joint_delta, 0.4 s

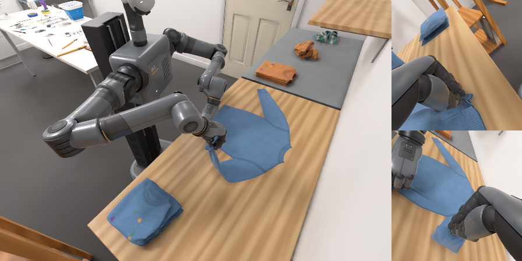R joints -10 92 21 131 106 -60 -11, 458 -281 165, -1 0 -100, 66 75 0, 0, tips 14 42 124, 23 46 123, 6 53 126, -13 48 121. L joints 58 42 -67 126 76 -59 -11, 374 -89 29, 0 0 -100, 18 98 0, 0, tips 14 -40 124, 24 -51 125, 6 -51 125, -13 -48 121. Torso joints 563. Camera 561 -737 733, -23 64 -73, 95 31 -3

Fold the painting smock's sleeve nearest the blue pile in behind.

R699580323460583527471500t509538479i498480490m500485493r500500500 L501500500500500500501500t508461479i498525487m500512493r500500500
